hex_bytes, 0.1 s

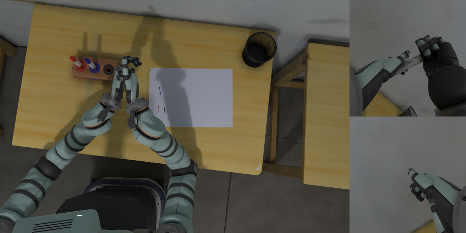R -186 1036 223, -89 -16 44, 45 -9 89, 0, tips 48 83 66, 20 40 48, 4 38 46. L -95 1112 225, 94 -25 22, 23 3 -97, 0, tips 54 -80 67, 19 -65 88, 4 -70 94. Base. Camera 1398, 0 100 9, 100 0 0

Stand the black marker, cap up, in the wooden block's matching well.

800800800800800800FFF7F38067FF8008008008008008007FF8007C8800800800FFF800800800800800800800800800800800800
